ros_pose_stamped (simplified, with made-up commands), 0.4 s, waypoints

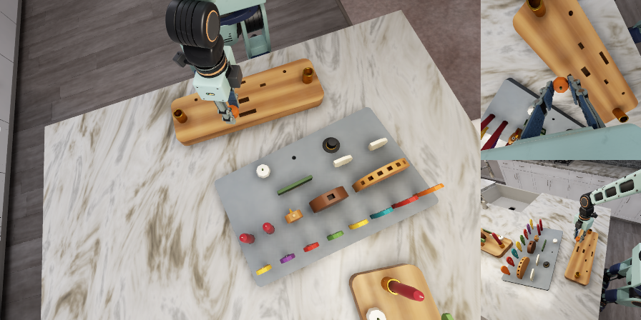R 461 4 109, 1 1 -100, -94 35 -1, 35. Camera 811 76 700, -33 -11 -94, 16 97 -17
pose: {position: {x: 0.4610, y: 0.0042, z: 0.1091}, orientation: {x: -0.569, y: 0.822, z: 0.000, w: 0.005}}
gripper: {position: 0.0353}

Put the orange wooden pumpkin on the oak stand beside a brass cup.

pose: {position: {x: 0.3772, y: -0.0806, z: 0.1080}, orientation: {x: -0.542, y: 0.840, z: 0.001, w: 0.000}}
gripper: {position: 0.0257}
